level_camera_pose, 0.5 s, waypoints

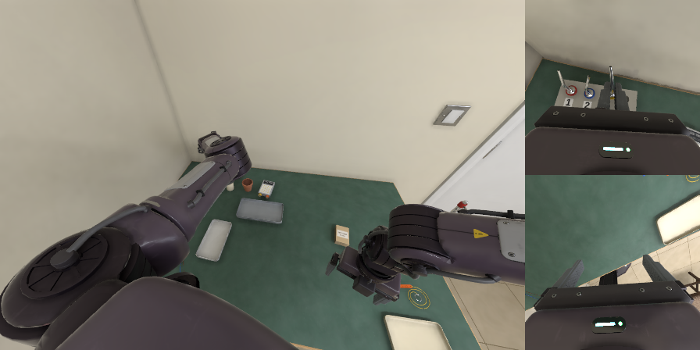R 232 520 137, 0 100 0, 84 0 -55, 110. L -217 580 761, 1 71 70, 100 -1 -1, 7. Base. Head 33 43. Camera 711, 0 68 73, 100 0 0
R558630284500600500584500445110 L446645440501571570600499499007 B500500500 E500500

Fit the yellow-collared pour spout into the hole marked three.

L444648440501571570600499499000 E500501
